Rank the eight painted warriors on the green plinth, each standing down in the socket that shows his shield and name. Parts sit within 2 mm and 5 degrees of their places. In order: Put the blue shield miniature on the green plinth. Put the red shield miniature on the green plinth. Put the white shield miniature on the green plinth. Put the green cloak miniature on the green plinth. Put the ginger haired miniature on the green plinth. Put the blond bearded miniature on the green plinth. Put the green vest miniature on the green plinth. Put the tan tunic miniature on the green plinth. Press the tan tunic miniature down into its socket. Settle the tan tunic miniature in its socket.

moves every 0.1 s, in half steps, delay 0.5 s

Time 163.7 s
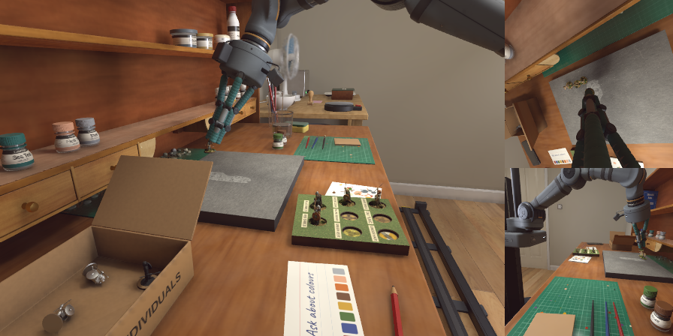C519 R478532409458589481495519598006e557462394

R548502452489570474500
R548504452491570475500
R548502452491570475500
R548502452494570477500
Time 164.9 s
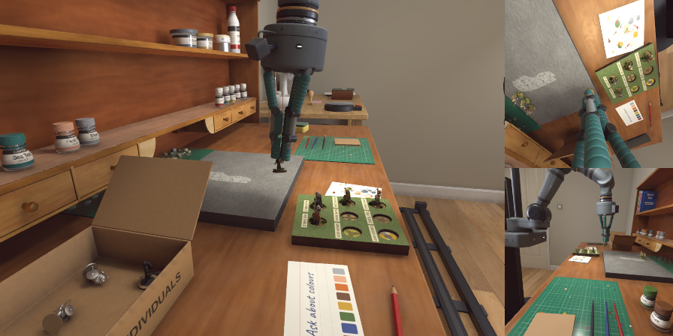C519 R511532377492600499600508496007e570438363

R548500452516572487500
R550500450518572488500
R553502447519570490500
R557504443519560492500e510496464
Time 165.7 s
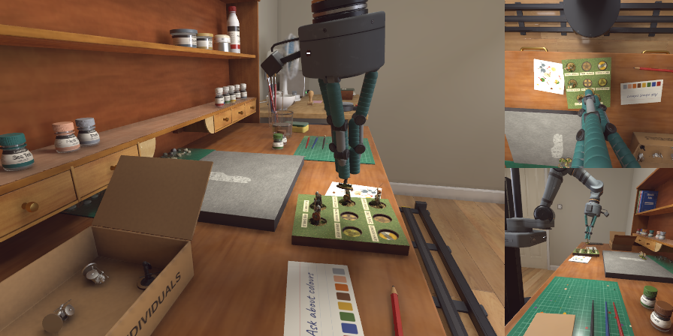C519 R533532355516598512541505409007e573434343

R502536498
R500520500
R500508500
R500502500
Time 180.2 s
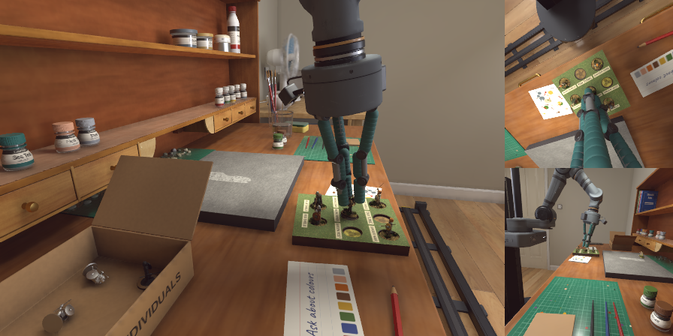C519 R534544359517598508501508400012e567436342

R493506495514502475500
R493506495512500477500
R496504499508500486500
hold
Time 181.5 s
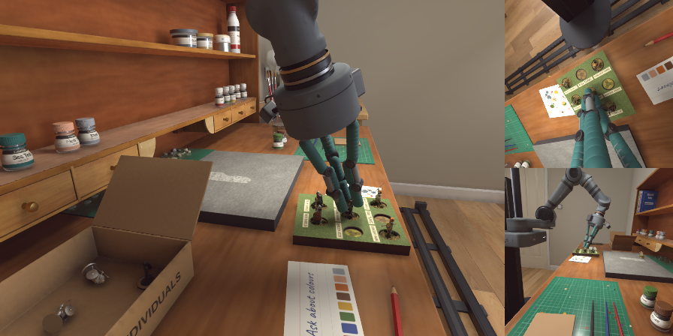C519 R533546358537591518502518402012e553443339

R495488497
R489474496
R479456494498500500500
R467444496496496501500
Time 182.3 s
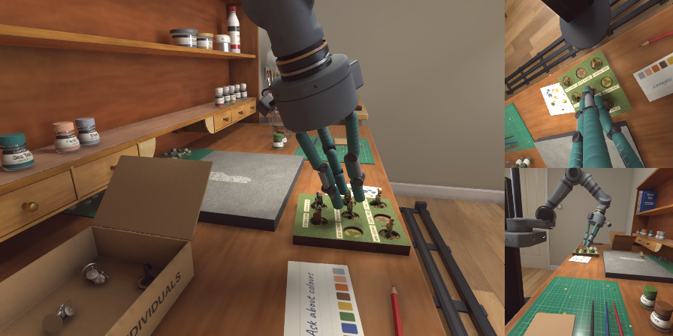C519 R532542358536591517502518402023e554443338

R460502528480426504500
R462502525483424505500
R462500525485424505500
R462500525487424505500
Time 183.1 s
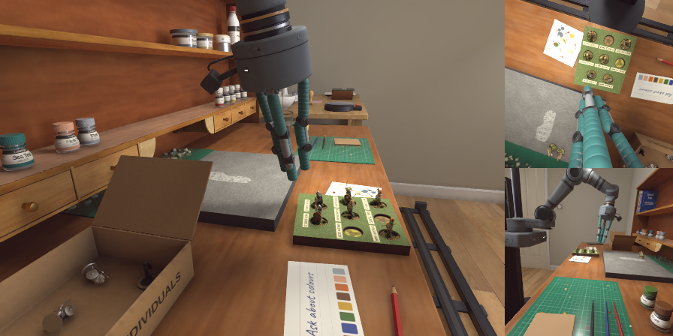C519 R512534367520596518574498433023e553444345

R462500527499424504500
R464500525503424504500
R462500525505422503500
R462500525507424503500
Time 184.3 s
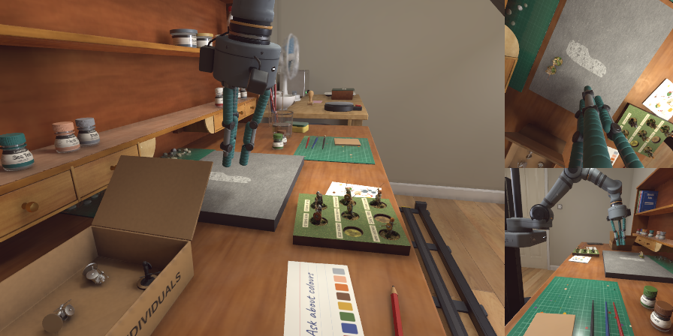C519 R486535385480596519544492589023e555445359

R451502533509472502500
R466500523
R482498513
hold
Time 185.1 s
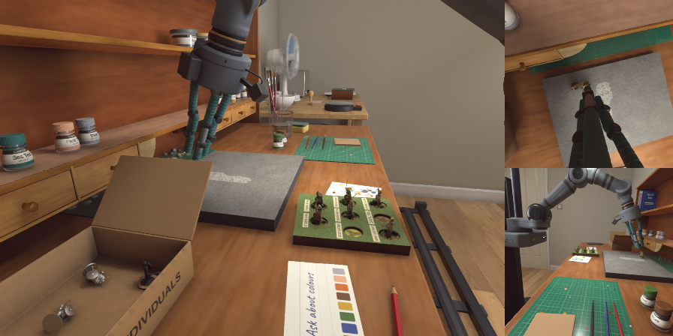C519 R468535397466592518481475595023e549454368

R490512500
R484526503
R485536507
R487538508
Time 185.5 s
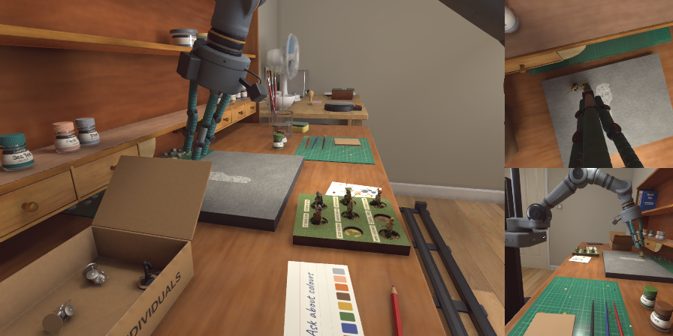C519 R468535397465592518481474595023e549454368

R487532508
R489524506
R492518503
hold
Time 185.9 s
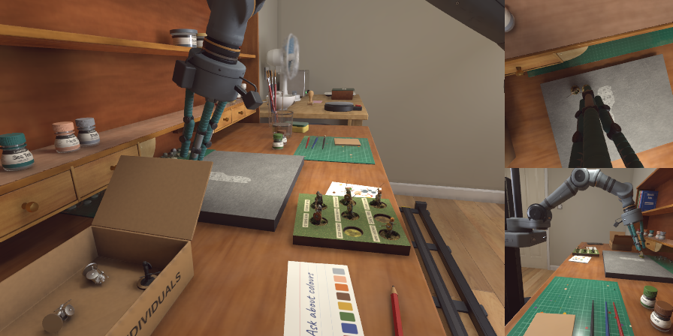C519 R466539397466592519481474595023e547456368

hold
R500500500
hold
R500500500500500500487
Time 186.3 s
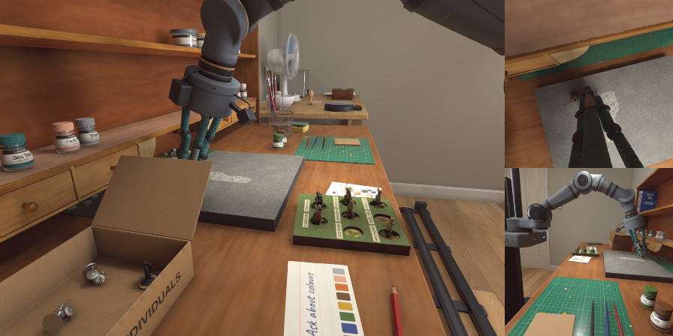C519 R463546399466592519481474595023e543461369

hold
hold
hold
hold
hold
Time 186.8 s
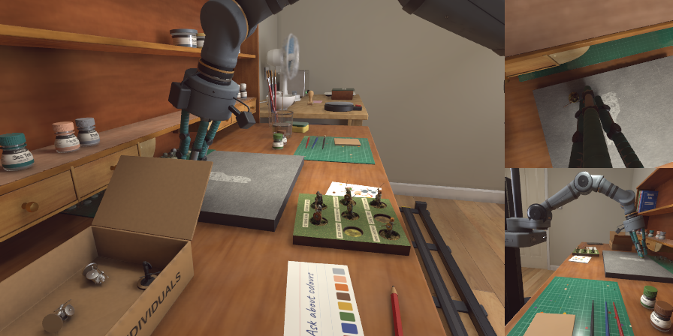C519 R463546399466592519481474595023e543462369

R500500500500500500496
R500498500500500500504
R500494500
R502486500
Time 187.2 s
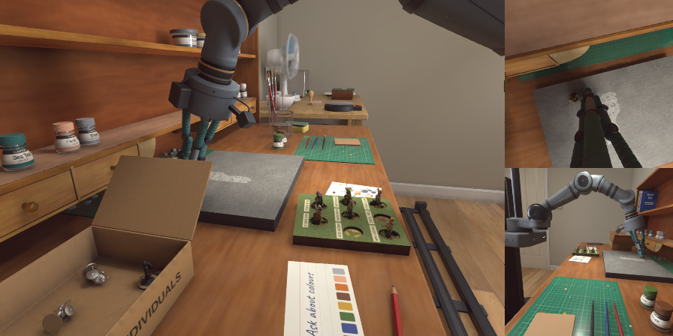C519 R463546399466592519481474595013e543462369

R504484499
R504488499
hold
hold
hold
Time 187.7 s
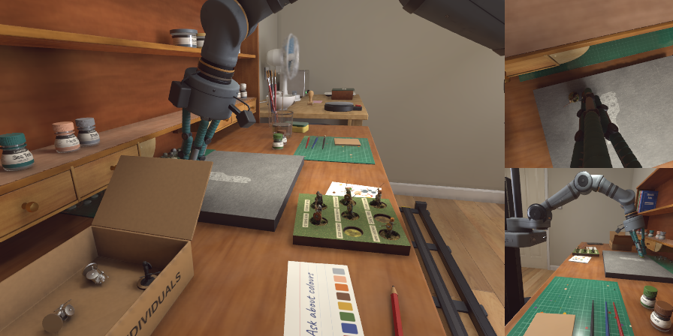C519 R463546399466592519481474595013e543461369

R502486498
R507470495
R524456485498504500500
R540452474496510501500
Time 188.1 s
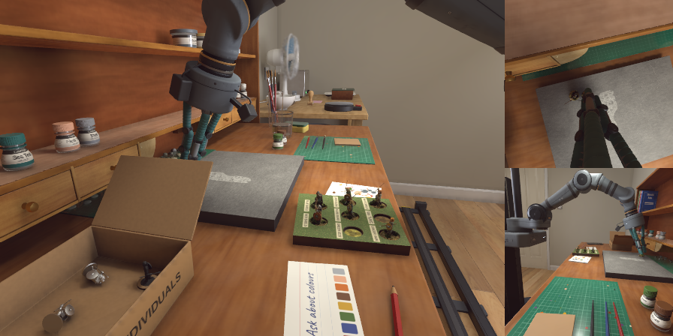C519 R464543399466592519481474595013e544460369

R554466464488530500500
R561486454477552498500
R555500455471566499500e526476485
R550502460471572499500
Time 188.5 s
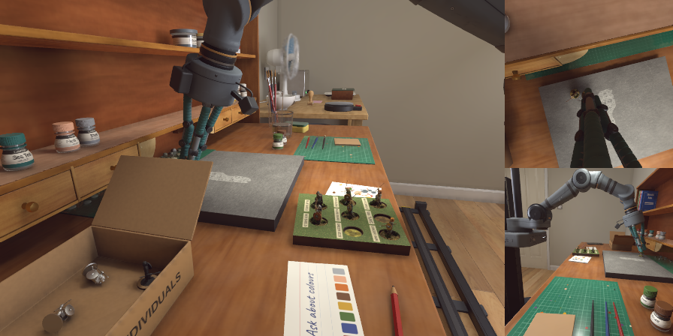C519 R465539398465592519481474595013e545458369

R548502465471574497500
R544502463473574497500
R544502465477574496500
R546502465479574496500
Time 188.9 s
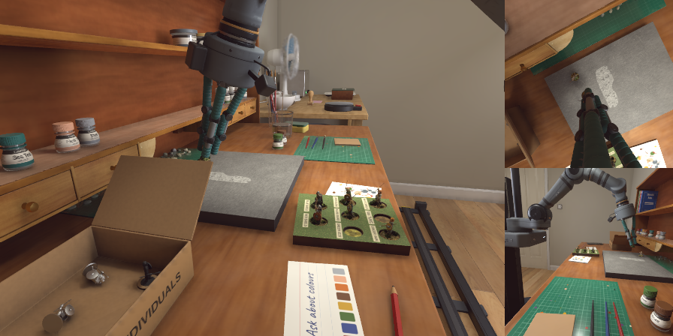C519 R476533390469594517510485598013e554448364

R546500465479576496500
R544500465480576493500
R544500463482576493500
R544500463484576493500
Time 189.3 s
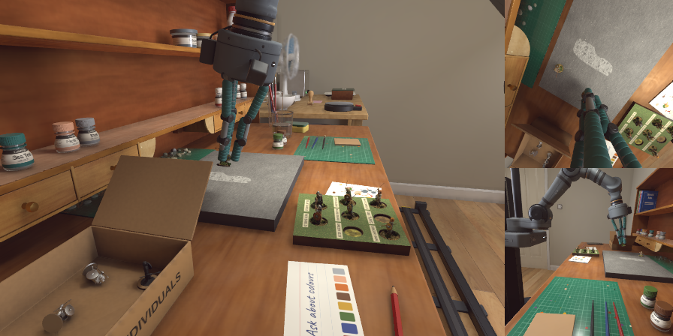C519 R487533382478597512562504579013e558444361

R546500465486576490500
R546502465488576490500
R544502465490576490500
R544500465492576489500
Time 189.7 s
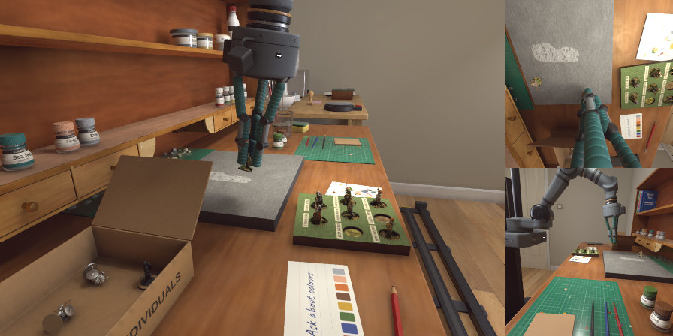C519 R497533374486599508595511531013e561441357

R544500465494576487500
R546500465494576487500
R546500465495576487500
R546500463497576486500
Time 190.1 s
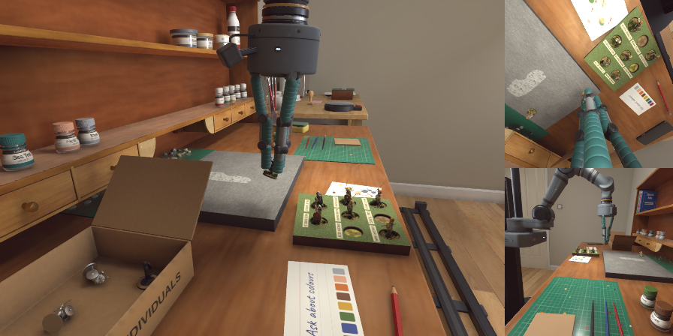C519 R507533366495600503596506471013e564438352

R553502458499572484500
R557510455501564486500
R548532463500540490500
R534552473501518494500
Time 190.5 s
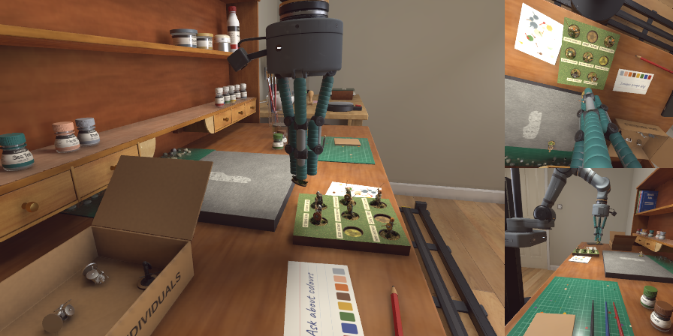C519 R517533358503600498564497423013e567437348

R516552487
R506538497
R500520500
R498508502
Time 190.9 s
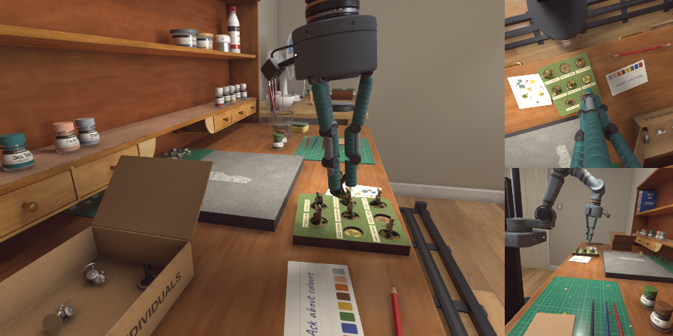C519 R529535349511599494518493402013e571434342

hold
R500500500
hold
hold
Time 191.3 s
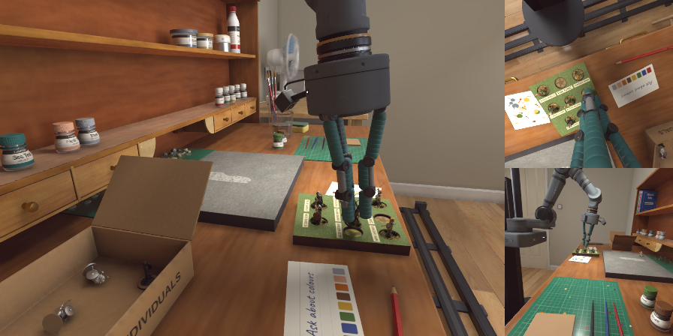C519 R532545347513599494513492401013e568436341

hold
R500504500498502502500
R500506500499502504500
R500506500498500502500
R502504500
R502504498498500498500
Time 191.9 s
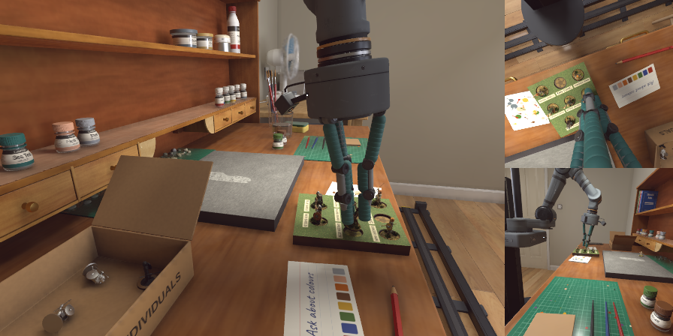C519 R532546347512599494513492401013e568436341

R504502497497500496500
R500502500494502489500
R496504503488502480500
R493506505485500476500
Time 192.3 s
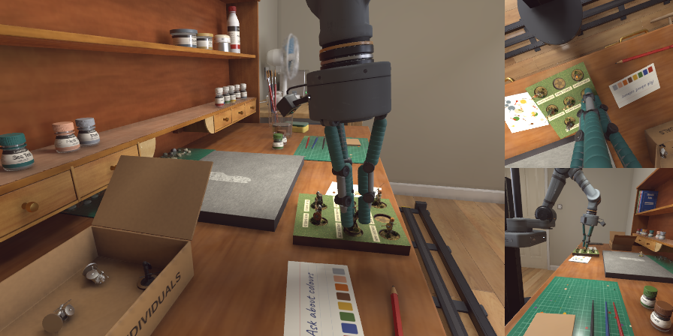C519 R532547347511599493513492401013e568436341

R492506503486500478500
R496504501492502487500
hold
hold
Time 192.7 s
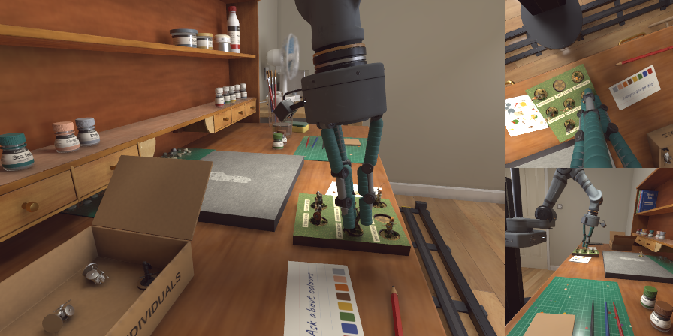C519 R532547346517598489511487401013e566437343

hold
hold
R500500500500500500510
R500500500500500500508
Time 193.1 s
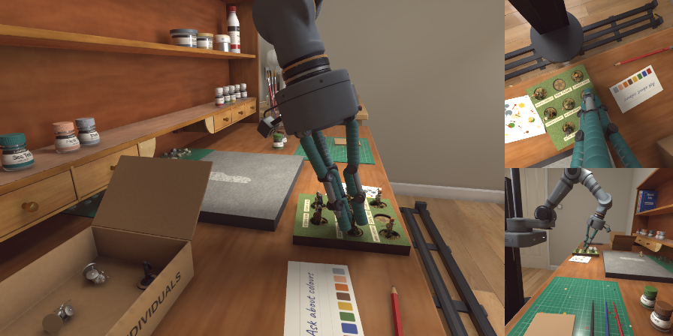C519 R531548347530594481508478403013e555443348

hold
hold
hold
hold
R496488503
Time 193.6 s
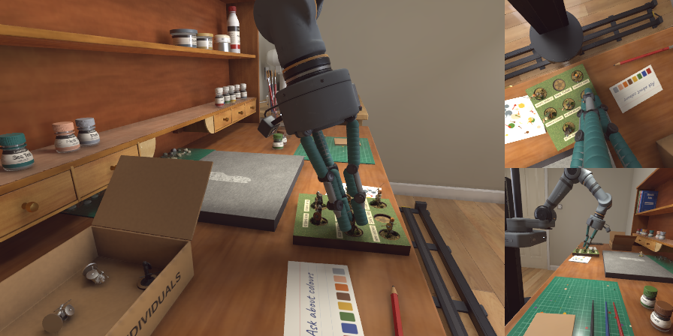C519 R531548347529594481508478403013e555443348

R493474505
R485454509
R478440512498496500500
R463446521495476507500
R453462529492456514500
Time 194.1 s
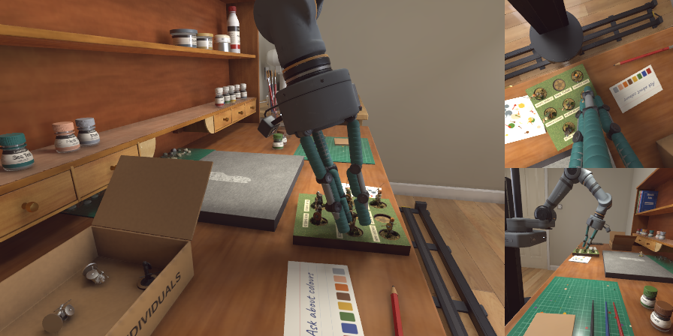C519 R531548347529594481508478403021e555443348

R452482527491440518500
R460496524491430520500
R463502521491426520500
R465502521493428518500
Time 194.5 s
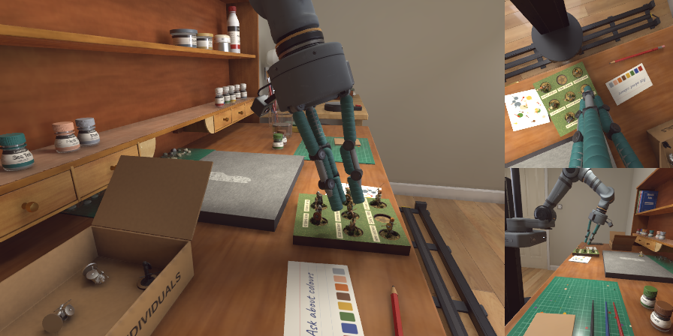C519 R528539349529594482510478403021e557442349

R467500520493428518500
R467500518495426515500
R467502518497426515500
R465502519499424514500
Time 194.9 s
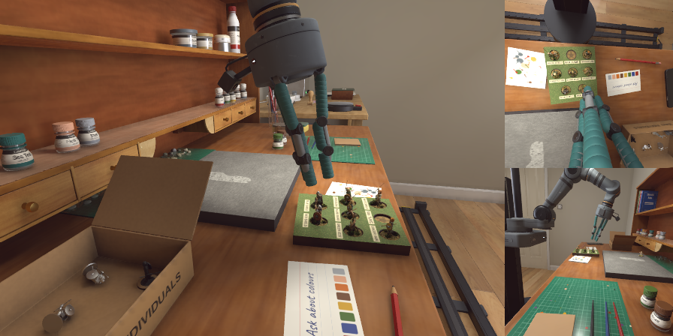C519 R518533355524596487551476418021e555444351

R467500520498424513500
R467500520500426510500
R465502521502426510500
R465502519503426508500
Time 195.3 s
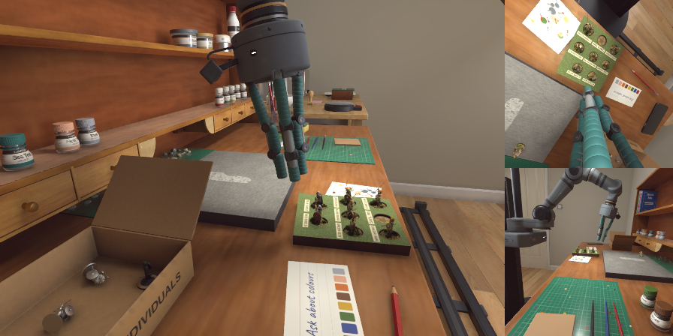C519 R511534359518598494589481460021e553445352

R467500518503424506500
R467500520505424505500
R467500520507426505500
R467500518507426503500
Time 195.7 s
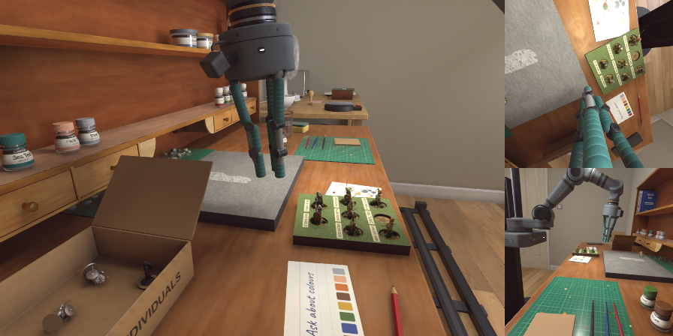C519 R503534364511599501598489516021e551447353

R467500520508426501500
R467502520510426500500
R467500518512426500500
R465500519514424497500
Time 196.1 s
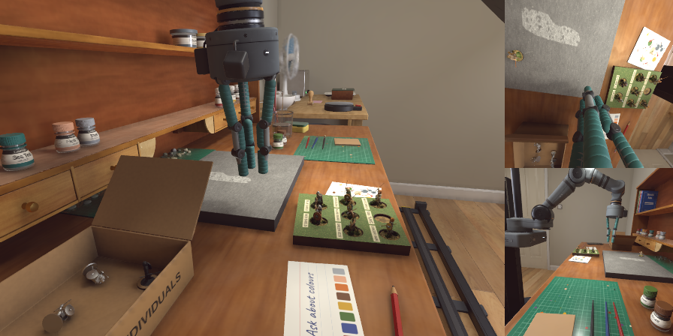C519 R496534368504600508573491568021e550449353

R465500521515426495500
R467500520515428495500
R467500518517428493500
R467500520519426492500
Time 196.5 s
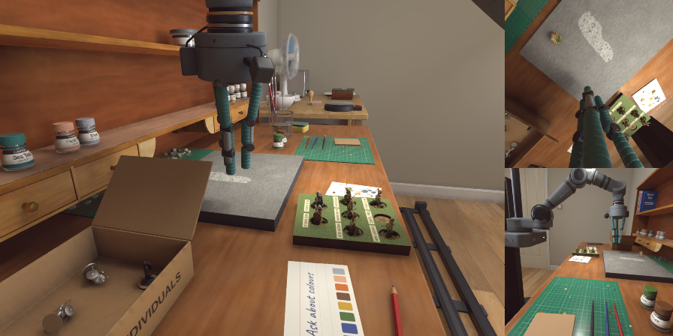C519 R488534372497599515525486596021e548451354

R463502521519426490500
R458500524521432490500
R449500530519442490500
R441500531515454491500
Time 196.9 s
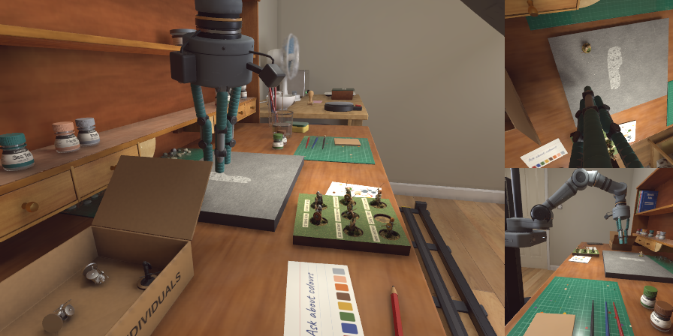C519 R481534377490597522469476592021e546453354

R448502528509474496500
R465502519
R481498510500498502500
hold
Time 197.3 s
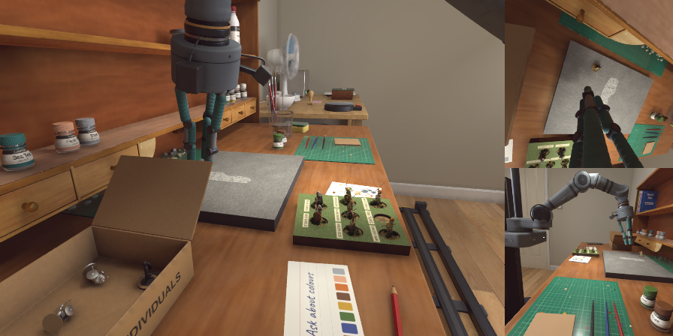C519 R471534382483594530421469552021e540459354

hold
hold
hold
hold
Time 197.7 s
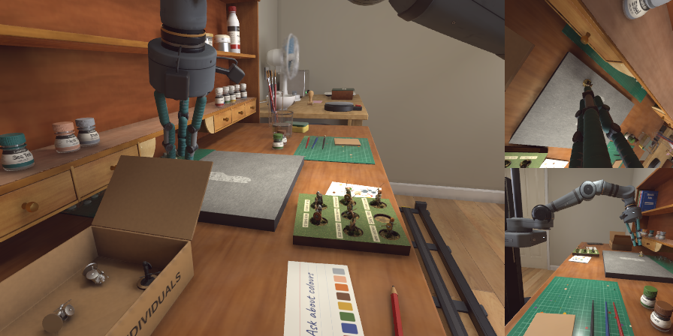C519 R462534387481593532412470537021e534467355

R497512507500502500497
R494526511
R490536514
R490538514
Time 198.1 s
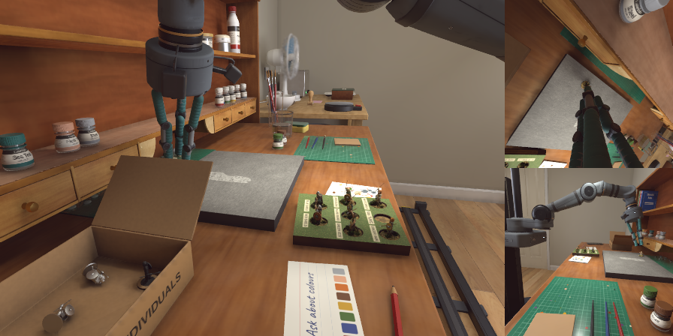C519 R461534387481593532412469537021e534469355

R492534514500500500500
R494526511
R497518507
R498510502
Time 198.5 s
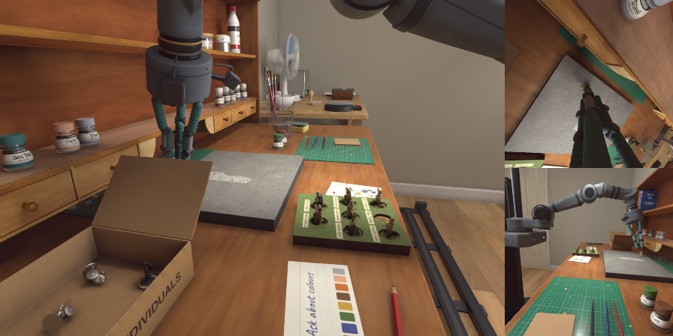C519 R460538389481593532412469537018e533471356

R498504500
hold
hold
hold
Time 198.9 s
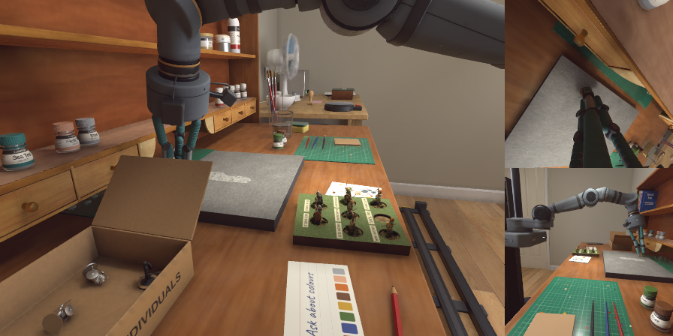C519 R459545392481593532412470538018e531476357

R500500500500500500490
hold
hold
hold
hold
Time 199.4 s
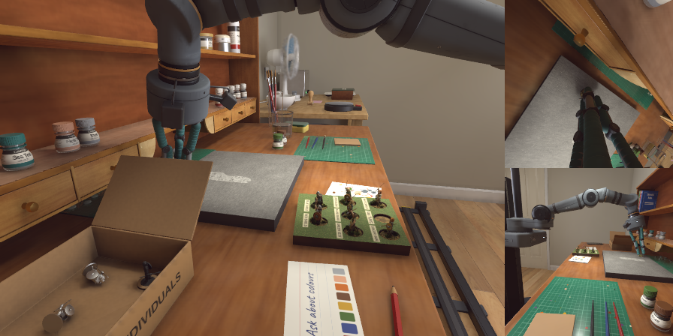C519 R459546392481593532412470537018e530476358

R500500500500500500497
R500498500
R500496500
R502490500
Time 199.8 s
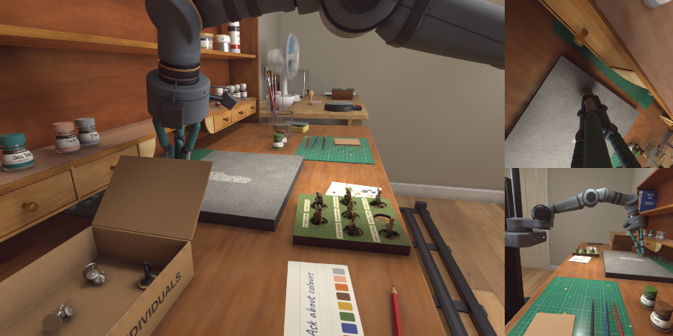C519 R459546392481593532412470537010e530476358

R504484499
R504484499
hold
hold
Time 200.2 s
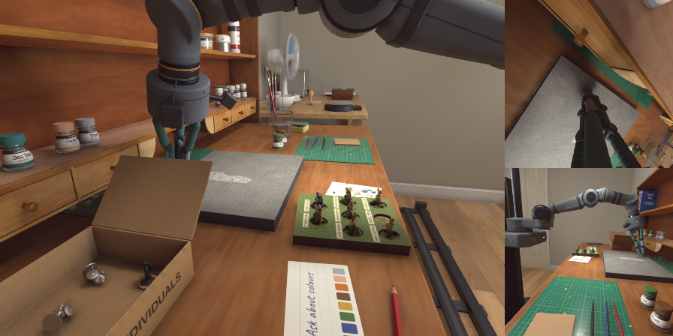C519 R459546392481593532412470538010e530476358

hold
R504486497
R509470496
R526456489500502500500
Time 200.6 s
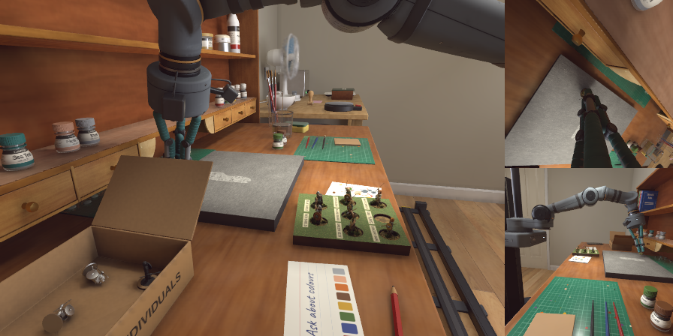C519 R459543392481593532412469537010e531475357

R544452484498508502500
R563466478491528506500
R574486472483548509500
R568498471480560512500e552448507
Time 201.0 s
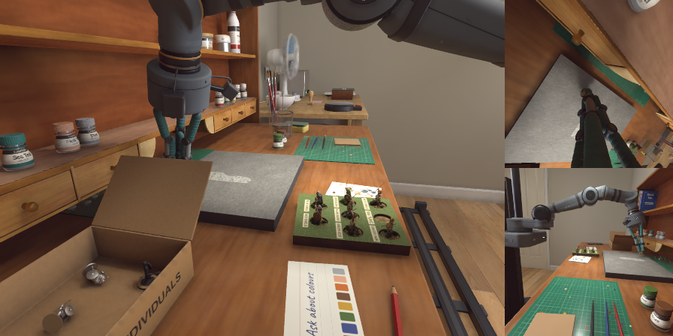C519 R460541391481593532412469537010e531474357

R562500472478570514500
R557500477478574512500
R555502478477572510500
R554502476479574510500
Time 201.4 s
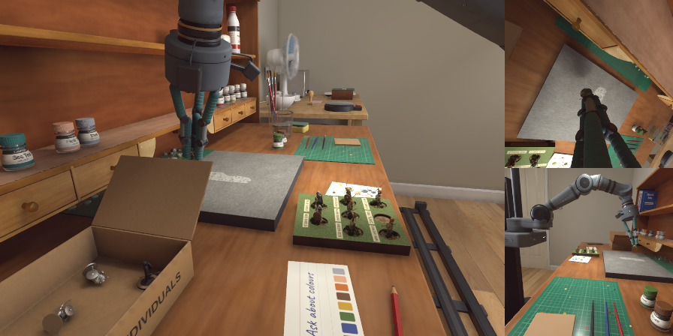C519 R470533387482594530420468551010e540460356

R553500478481574510500
R554500476481574508500
R553500478481574506500
R553500478483574505500
